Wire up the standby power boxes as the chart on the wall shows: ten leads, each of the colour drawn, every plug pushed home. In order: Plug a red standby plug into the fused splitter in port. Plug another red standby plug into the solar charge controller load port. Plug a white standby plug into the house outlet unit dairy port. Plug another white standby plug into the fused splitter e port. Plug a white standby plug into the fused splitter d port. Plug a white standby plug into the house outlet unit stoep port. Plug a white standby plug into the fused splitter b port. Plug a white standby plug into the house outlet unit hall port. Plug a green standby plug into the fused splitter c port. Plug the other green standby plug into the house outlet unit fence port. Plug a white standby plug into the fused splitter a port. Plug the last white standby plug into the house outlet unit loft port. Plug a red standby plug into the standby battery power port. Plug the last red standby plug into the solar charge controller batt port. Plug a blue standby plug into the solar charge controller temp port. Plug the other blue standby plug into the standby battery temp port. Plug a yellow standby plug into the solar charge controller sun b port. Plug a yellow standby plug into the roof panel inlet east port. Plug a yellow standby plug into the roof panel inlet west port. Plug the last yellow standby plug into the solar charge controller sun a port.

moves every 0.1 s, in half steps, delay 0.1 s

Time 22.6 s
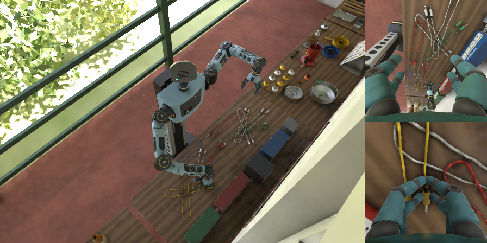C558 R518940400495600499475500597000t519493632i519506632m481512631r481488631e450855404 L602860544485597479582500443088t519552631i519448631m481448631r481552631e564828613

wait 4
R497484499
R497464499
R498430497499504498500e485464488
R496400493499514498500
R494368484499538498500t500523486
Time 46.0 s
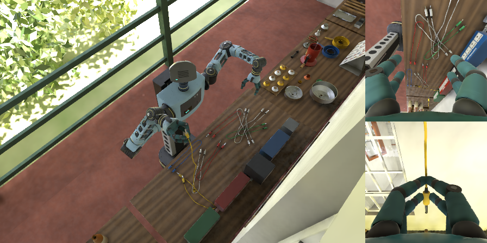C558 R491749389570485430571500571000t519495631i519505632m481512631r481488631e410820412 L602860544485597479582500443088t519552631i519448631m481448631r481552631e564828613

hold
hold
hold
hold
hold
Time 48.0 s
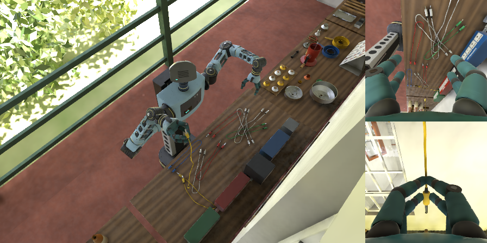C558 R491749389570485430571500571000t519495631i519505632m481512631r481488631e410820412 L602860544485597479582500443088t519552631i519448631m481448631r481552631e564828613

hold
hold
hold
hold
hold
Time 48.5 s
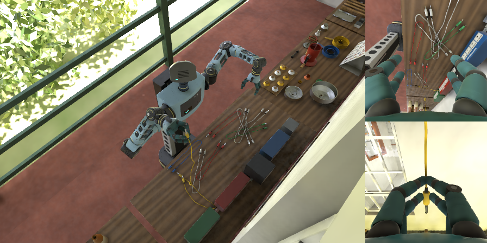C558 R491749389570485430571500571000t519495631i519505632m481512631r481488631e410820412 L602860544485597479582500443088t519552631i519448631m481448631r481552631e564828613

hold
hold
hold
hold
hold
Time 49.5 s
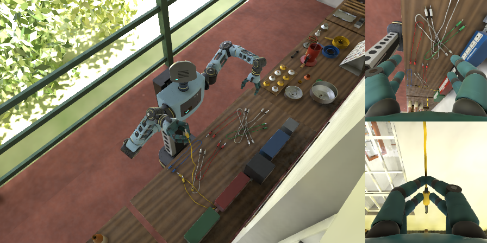C558 R491749389570485430571500571000t519495631i519505632m481512631r481488631e410820412 L602860544485597479582500443088t519552631i519448631m481448631r481552631e564828613

hold
hold
hold
hold
hold
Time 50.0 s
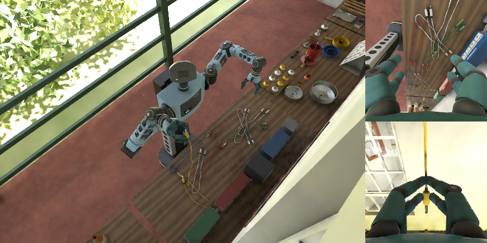C558 R491749389570485430571500571000t519495631i519505632m481512631r481488631e410820412 L602860544485597479582500443088t519552631i519448631m481448631r481552631e564828613

hold
hold
hold
hold
hold
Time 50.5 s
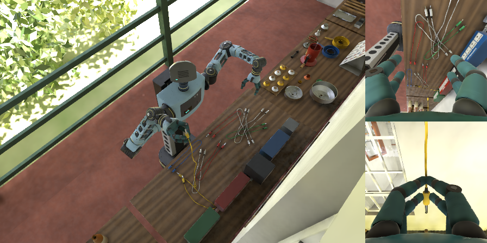C558 R491749389570485430571500571000t519495631i519505632m481512631r481488631e410820412 L602860544485597479582500443088t519552631i519448631m481448631r481552631e564828613

hold
hold
hold
hold
hold
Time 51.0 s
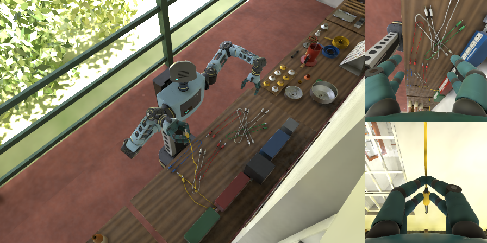C558 R491749389570485430571500571000t519495631i519505632m481512631r481488631e410820412 L602860544485597479582500443088t519552631i519448631m481448631r481552631e564828613

hold
hold
hold
hold
hold
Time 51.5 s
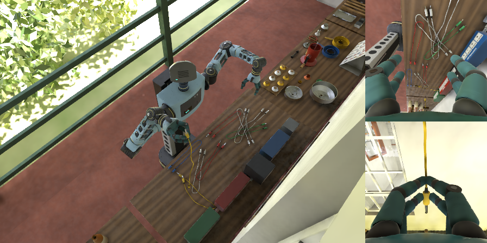C558 R491749389570485430571500571000t519495631i519505632m481512631r481488631e410820412 L602860544485597479582500443088t519552631i519448631m481448631r481552631e564828613

hold
hold
hold
hold
hold
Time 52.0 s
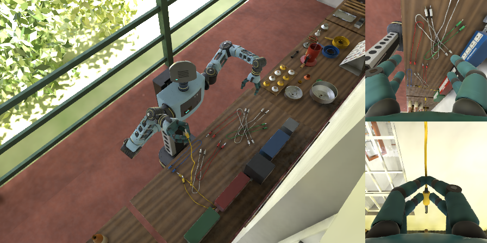C558 R491749389570485430571500571000t519495631i519505632m481512631r481488631e410820412 L602860544485597479582500443088t519552631i519448631m481448631r481552631e564828613

hold
hold
hold
hold
hold
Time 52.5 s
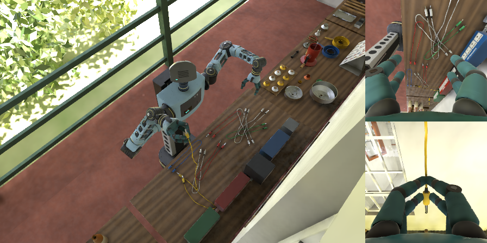C558 R491749389570485430571500571000t519495631i519505632m481512631r481488631e410820412 L602860544485597479582500443088t519552631i519448631m481448631r481552631e564828613

hold
hold
hold
hold
hold
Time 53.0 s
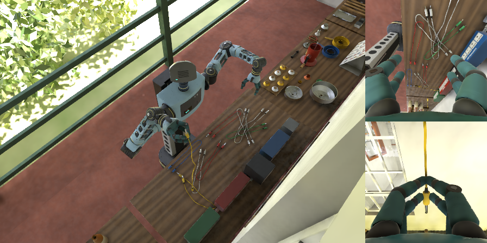C558 R491749389570485430571500571000t519495631i519505632m481512631r481488631e410820412 L602860544485597479582500443088t519552631i519448631m481448631r481552631e564828613

hold
hold
hold
hold
hold
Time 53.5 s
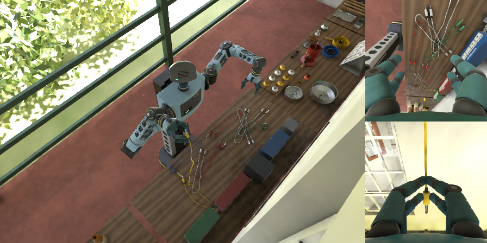C558 R491749389570485430571500571000t519495631i519505632m481512631r481488631e410820412 L602860544485597479582500443088t519552631i519448631m481448631r481552631e564828613

hold
hold
hold
hold
hold
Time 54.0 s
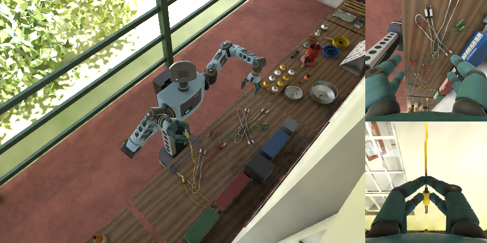C558 R491749389570485430571500571000t519495631i519505632m481512631r481488631e410820412 L602860544485597479582500443088t519552631i519448631m481448631r481552631e564828613

hold
hold
hold
hold
hold
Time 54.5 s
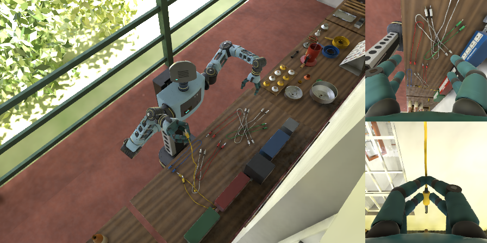C558 R491749389570485430571500571000t519495631i519505632m481512631r481488631e410820412 L602860544485597479582500443088t519552631i519448631m481448631r481552631e564828613

hold
hold
hold
hold
hold
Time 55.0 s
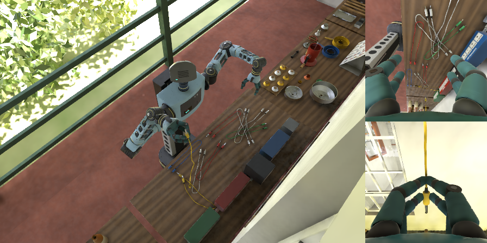C558 R491749389570485430571500571000t519495631i519505632m481512631r481488631e410820412 L602860544485597479582500443088t519552631i519448631m481448631r481552631e564828613

hold
hold
hold
hold
hold
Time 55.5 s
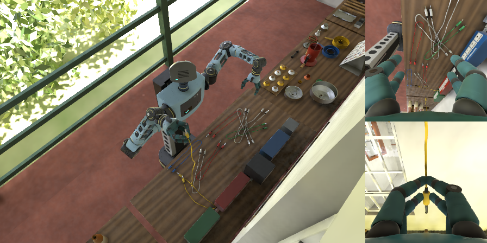C558 R491749389570485430571500571000t519495631i519505632m481512631r481488631e410820412 L602860544485597479582500443088t519552631i519448631m481448631r481552631e564828613

hold
hold
hold
hold
hold
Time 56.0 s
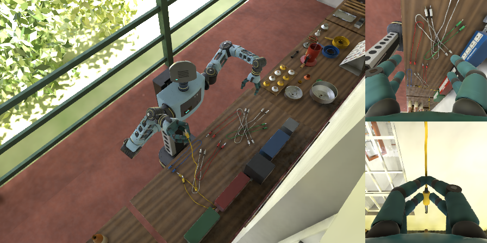C558 R491749389570485430571500571000t519495631i519505632m481512631r481488631e410820412 L602860544485597479582500443088t519552631i519448631m481448631r481552631e564828613

hold
hold
hold
hold
hold
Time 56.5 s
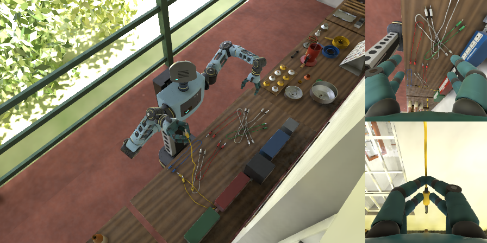C558 R491749389570485430571500571000t519495631i519505632m481512631r481488631e410820412 L602860544485597479582500443088t519552631i519448631m481448631r481552631e564828613

hold
hold
hold
hold
hold
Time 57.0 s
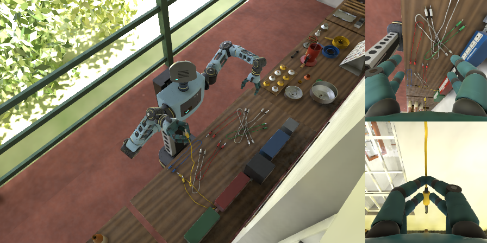C558 R491749389570485430571500571000t519495631i519505632m481512631r481488631e410820412 L602860544485597479582500443088t519552631i519448631m481448631r481552631e564828613

hold
hold
hold
hold
hold
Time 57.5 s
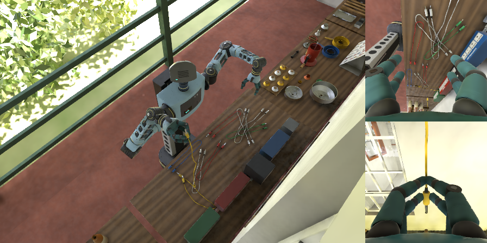C558 R491749389570485430571500571000t519495631i519505632m481512631r481488631e410820412 L602860544485597479582500443088t519552631i519448631m481448631r481552631e564828613

hold
hold
hold
hold
hold
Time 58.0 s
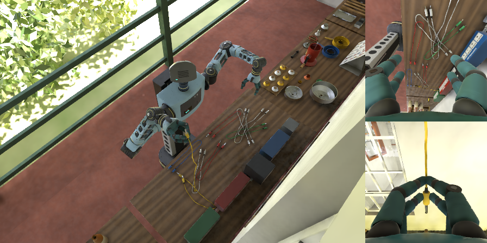C558 R491749389570485430571500571000t519495631i519505632m481512631r481488631e410820412 L602860544485597479582500443088t519552631i519448631m481448631r481552631e564828613

hold
hold
hold
hold
hold
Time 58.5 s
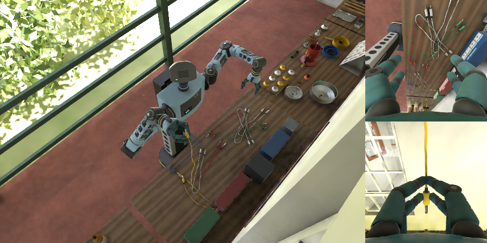C558 R491749389570485430571500571000t519495631i519505632m481512631r481488631e410820412 L602860544485597479582500443088t519552631i519448631m481448631r481552631e564828613

R496500501
R487502495497500499500
R472506483
R449510467498500497500
R428516450498500497500
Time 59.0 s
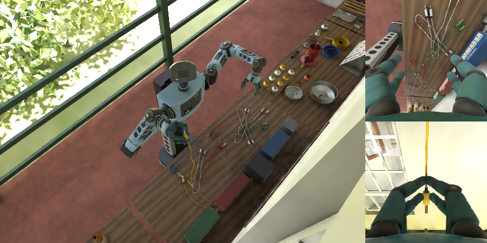C558 R489750388570484430571500571000t519495631i519505632m481512631r481488631e409821413 L602860544485597479582500443088t519552631i519448631m481448631r481552631e564828613

R407522433497500495500
R390526419495500496500
R379530413493500493500e426548576
R374530409492502491500e441548571 Le503504501
R374534409492502491500
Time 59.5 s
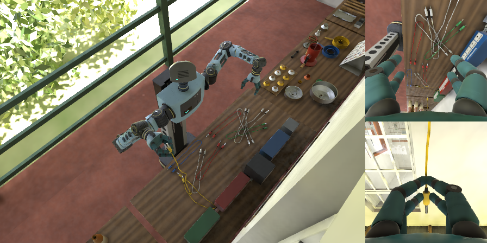C558 R469755373570480431570500571000t519495631i519505632m481512631r481488631e394829425 L601860544485597479582500443088t519552631i519448631m481448631r481552631e564828613

R376540412
R387566429503502501500
R402592450511502509500
R423616479523502523500
R442632500533500535500
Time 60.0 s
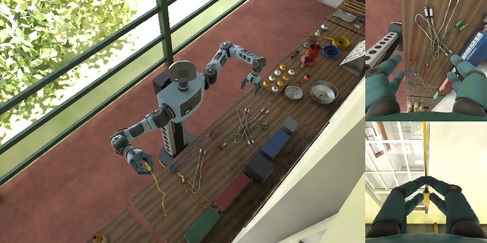C558 R446767357569480431571500571000t519495631i519505632m481512631r481488631e387837437 L601860544485597479582500443088t519552631i519448631m481448631r481552631e564828613

R454640514542500544500
R460642520546500546500
R463642525546500546500e484506544
R464642529543500543500e488506539
R466644532542500541500e489508544
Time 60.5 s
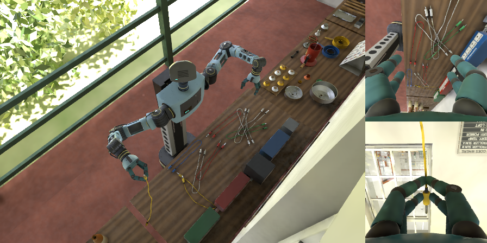C558 R437797360569520430571501570000t519495631i519505632m481512631r481488631e383841448 L601860544485597479582500443088t519552631i519448631m481448631r481552631e564828613

R472644533541500540500e488500547
R489644534541500540500
R509644535541498540500
R533640535540498538500
R551636536537500538500
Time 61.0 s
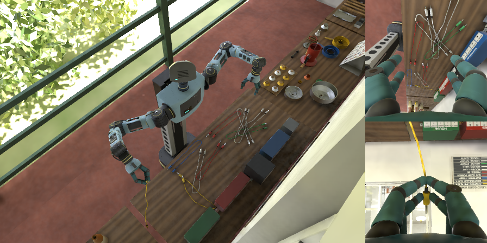C558 R434827367558556441571500570000t519495631i519505632m481512631r481488631e380842457 L601860544485597479582500443088t519552631i519448631m481448631r481552631e564829613

R561634536533500535500
R565634536530500530500
R564636539529498529500e502472482
R561636541532498529500e505472465
R553636546535500534500e510468447
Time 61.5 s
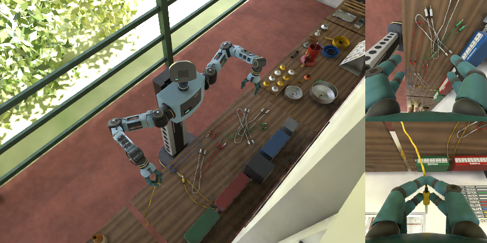C558 R446856374543579456571501570000t519495631i519505632m481512631r481488631e379835458 L601860544485597479582500443088t519552631i519448631m481448631r481552631e564828613

R542636551540500538500e518468433
R531636556541504540500e521470428
R518638563539512536500e521478435
R500636565537538530500
R479632565536566524500
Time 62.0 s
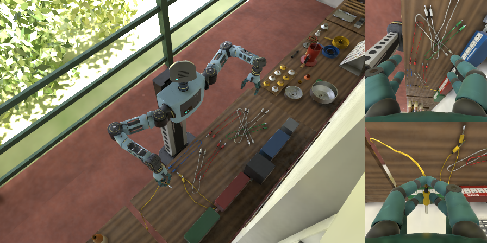C558 R453885386519596479574500568000t519495631i519505632m481512631r481488631e382829446 L601860544485597479582500443088t519552631i519448631m481448631r481552631e564829613

R456626563532590519500
R436622560531604513500e503496493
R421618551529610507500
R412614537527612504500
R402610513524610500500
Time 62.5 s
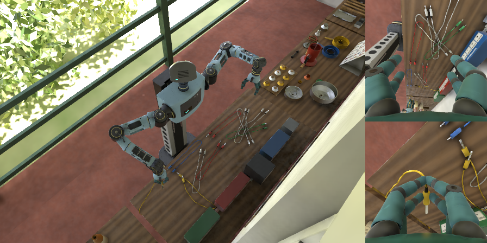C558 R442911398501600497600499509000t519495631i519505632m481512631r481488631e384827441 L601860544485597479582500443088t519552631i519448631m481448631r481552631e564829613

R398606489521602498500e501510494 L498500501
R407598473511578498500e505518487
R423588468503550501500
R444576475
R467560483497510502500
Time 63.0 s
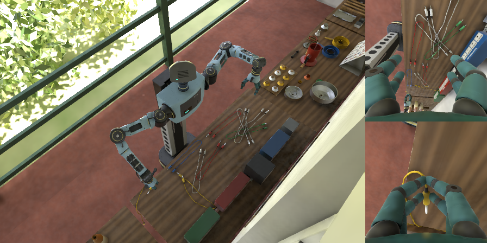C558 R424932395503600507588500453000t519495631i519505632m481512631r481488631e385829439 L601860544485597479582500443088t519552631i519448631m481448631r481552631e564829613

R484544491494502502500
R493528497
R497516499
hold
hold
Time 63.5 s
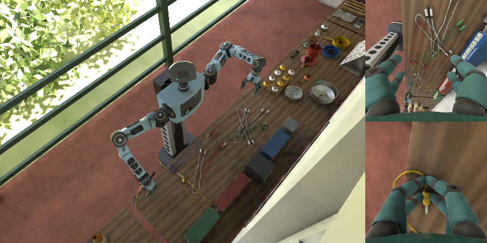C558 R421939393502600504587500451000t519495631i519505632m481512631r481488631e387831435 L601860544485597479582500443088t519552631i519448631m481448631r481552631e564829613

hold
hold
hold
hold
R501500502
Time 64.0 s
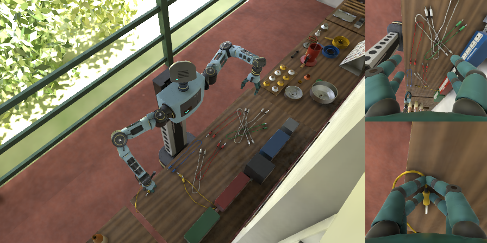C558 R421940393502600504587500451000t519495631i519505632m481512631r481488631e388831435 L601860544485597479582500443088t519552631i519448631m481448631r481552631e564829613

hold
hold
hold
hold
hold
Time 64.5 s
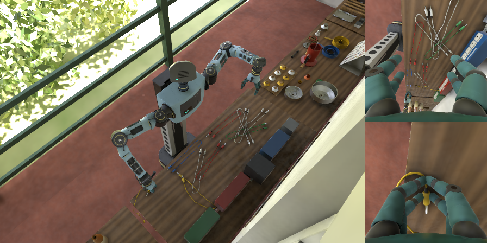C558 R421940394502600504587500451000t519495631i519505632m481512631r481488631e388831435 L601860544485597479582500443088t519552631i519448631m481448631r481552631e564829613

hold
hold
hold
hold
hold
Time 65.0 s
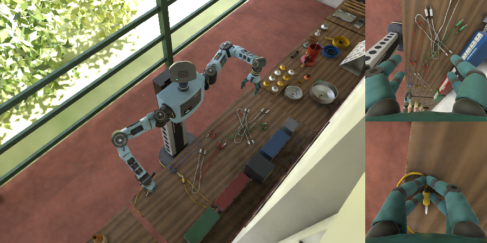C558 R421940394502600504587500451000t519495631i519505632m481512631r481488631e388831435 L601860544485597479582500443088t519552631i519448631m481448631r481552631e564829613

hold
hold
hold
hold
hold
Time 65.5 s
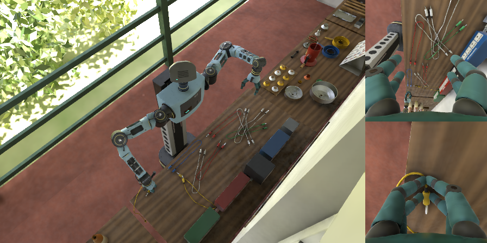C558 R421940394502600504587500451000t519495631i519505632m481512631r481488631e388831435 L601860544485597479582500443088t519552631i519448631m481448631r481552631e564829613

hold
hold
hold
hold
hold
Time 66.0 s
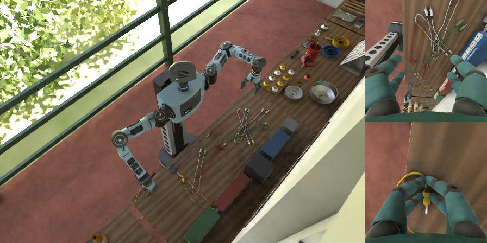C558 R421940394502600504587500451000t519495631i519505632m481512631r481488631e388831435 L601860544485597479582500443088t519552631i519448631m481448631r481552631e564829613

hold
hold
hold
hold
hold
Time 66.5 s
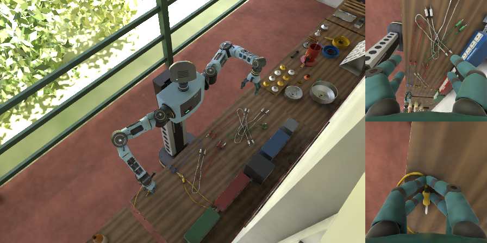C558 R421940394502600504587500451000t519495631i519505632m481512631r481488631e388831435 L601860544485597479582500443088t519552631i519448631m481448631r481552631e564829613

hold
hold
hold
hold
hold
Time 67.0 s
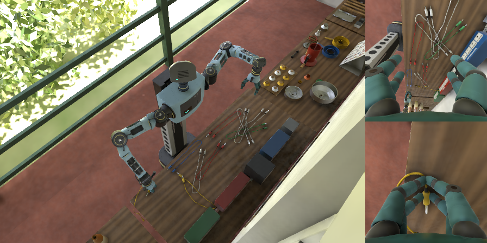C558 R421940394502600504587500451000t519495631i519505632m481512631r481488631e388831435 L601860544485597479582500443088t519552631i519448631m481448631r481552631e564829613

hold
hold
hold
hold
hold
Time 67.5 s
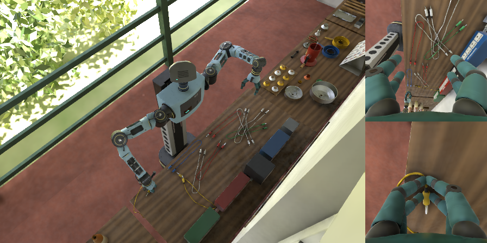C558 R421940394502600504587500451000t519495631i519505632m481512631r481488631e388831435 L601860544485597479582500443088t519552631i519448631m481448631r481552631e564829613

hold
hold
hold
hold
hold
